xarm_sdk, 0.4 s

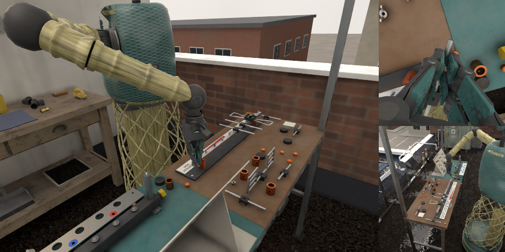R 661 -18 137, 1 -1 -100, -20 -98 1, 7. Base. Camera 1310 -332 616, -82 37 -44, 44 90 -5
arm.set_servo_cartesian([661.3, -18.2, 136.8, 179.4, -0.5, -11.7])
arm.set_gripper_position(51)
base.move(0.0, 0.0, 0.0)

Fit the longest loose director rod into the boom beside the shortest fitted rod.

arm.set_servo_cartesian([616.5, 76.3, 136.4, 179.2, -0.1, 1.0])
arm.set_gripper_position(1)
base.move(-0.1, 0.0, 0.0)
